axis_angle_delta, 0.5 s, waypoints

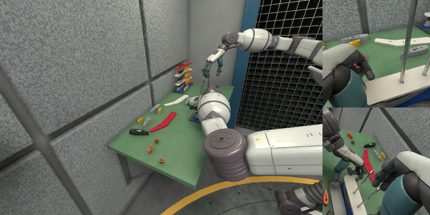R 542 -533 1099, 0 2 -100, 85 53 1, 61, tips 21 19 153, 34 99 155, 9 102 155. L 627 -399 882, -11 -43 -89, -97 25 0, 35, tips 24 -20 140, 24 -96 141, 8 -55 92. Base. Camera 587 525 1422, 28 -83 -49, -96 -28 -8

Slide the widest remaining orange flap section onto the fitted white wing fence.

right position: -2.3 -3.5 -5.3; rotation: 0.03 0.05 1.00 36.1; gripper: 3.8; thumb: 0.0 0.9 0.0; index: 0.0 -1.4 0.0; middle: 0.0 -1.6 0.0
left position: 0.1 0.0 0.1; gripper: 3.5; thumb: 0.0 0.0 0.0; index: 0.0 0.0 0.0; middle: 0.0 0.0 0.0
base: 0.0 0.0 0.0
